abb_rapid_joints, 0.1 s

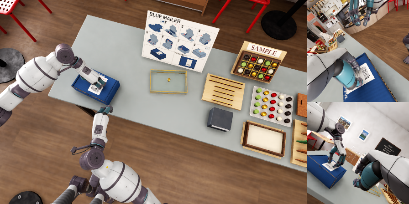R joints 26 36 -47 144 -25 -76 54, 521 -61 994, 57 5 -82, 82 8 57, 20, tips 21 37 154, 30 78 154, 6 78 154. L joints 62 32 -45 86 85 -84 -63, 690 97 896, 0 -3 -100, 16 99 -3, 27, tips 22 -34 153, 30 -82 155, 6 -82 154. Torso joints 519. Base. Camera 375 -328 1936, 29 6 -96, 29 -96 2
T_ROB_R: MoveAbsJ [26.1,35.6,-46.6,143.6,-25.1,-75.6,53.8], vmax, fine, tool0;
T_ROB_R: g_MoveTo 20.4;
T_ROB_R: Set_thumb [21.4,37.3,153.5];
T_ROB_R: Set_index [29.7,78.0,154.4];
T_ROB_R: Set_middle [6.1,78.1,154.5];
T_ROB_L: MoveAbsJ [62.3,31.7,-44.9,86.1,85.5,-83.7,-62.9], vmax, fine, tool0;
T_ROB_L: g_MoveTo 27.4;
T_ROB_L: Set_thumb [21.5,-34.2,153.4];
T_ROB_L: Set_index [29.6,-82.1,154.6];
T_ROB_L: Set_middle [5.8,-81.9,154.4];
Set_torso [518.7];
Set_base [0.0,0.0,0.0];

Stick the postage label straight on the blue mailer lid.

T_ROB_R: MoveAbsJ [26.2,35.5,-46.6,143.4,-25.0,-75.5,53.9], vmax, fine, tool0;
T_ROB_R: g_MoveTo 20.7;
T_ROB_R: Set_thumb [21.3,37.0,153.6];
T_ROB_R: Set_index [29.7,78.7,154.5];
T_ROB_R: Set_middle [6.1,77.6,154.5];
T_ROB_L: MoveAbsJ [61.8,31.5,-45.1,85.4,85.2,-83.2,-63.6], vmax, fine, tool0;
T_ROB_L: g_MoveTo 27.6;
T_ROB_L: Set_thumb [21.4,-34.0,153.4];
T_ROB_L: Set_index [29.6,-82.2,154.6];
T_ROB_L: Set_middle [5.8,-81.8,154.5];
Set_base [0.0,0.1,0.0];
